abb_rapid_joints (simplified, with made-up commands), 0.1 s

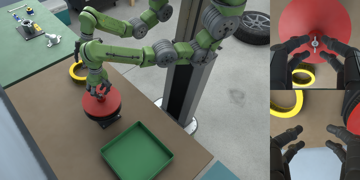R joints 5 -26 86 67 126 140 36, 516 -239 218, 32 -3 -95, 9 100 0, 45, tips 18 -31 147, 18 30 147, -18 30 147, -18 -31 147. L joints -27 18 71 21 126 140 -27, 548 -38 194, 0 0 -100, 100 1 0, 21, tips 18 19 146, 18 -18 146, -18 -18 146, -18 18 146. Torso joints 779. Base. Camera 828 555 983, -41 -49 -77, -77 64 0
T_ROB_R: MoveAbsJ [5.4,-25.5,85.7,67.4,126.1,139.9,35.9], v10, fine, tool0;
T_ROB_R: g_MoveTo 45.3;
T_ROB_R: Set_thumb [18.4,-30.9,146.8];
T_ROB_R: Set_index [18.4,30.5,146.8];
T_ROB_R: Set_middle [-18.4,30.5,146.8];
T_ROB_R: Set_ring [-18.4,-30.8,146.6];
T_ROB_L: MoveAbsJ [-26.8,17.9,71.2,20.5,125.7,140.5,-27.1], v10, fine, tool0;
T_ROB_L: g_MoveTo 20.6;
T_ROB_L: Set_thumb [18.4,18.6,146.3];
T_ROB_L: Set_index [18.4,-18.0,146.0];
T_ROB_L: Set_middle [-18.4,-18.0,146.0];
T_ROB_L: Set_ring [-18.4,18.0,146.0];
Set_torso [778.6];
Set_base [0.0,0.0,0.0];

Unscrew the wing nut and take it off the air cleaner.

T_ROB_R: MoveAbsJ [5.4,-25.5,85.6,67.4,126.2,139.9,36.0], v10, fine, tool0;
T_ROB_R: g_MoveTo 45.9;
T_ROB_R: Set_thumb [18.4,-31.1,146.8];
T_ROB_R: Set_index [18.4,30.8,146.9];
T_ROB_R: Set_middle [-18.4,30.9,146.9];
T_ROB_R: Set_ring [-18.4,-30.9,146.9];
T_ROB_L: MoveAbsJ [-26.8,17.0,69.3,22.4,127.1,138.7,-25.7], v100, fine, tool0;
T_ROB_L: g_MoveTo 4.1;
T_ROB_L: Set_thumb [18.4,13.2,144.8];
T_ROB_L: Set_index [18.4,-11.7,144.0];
T_ROB_L: Set_middle [-18.4,-11.7,144.0];
T_ROB_L: Set_ring [-18.4,11.7,144.0];
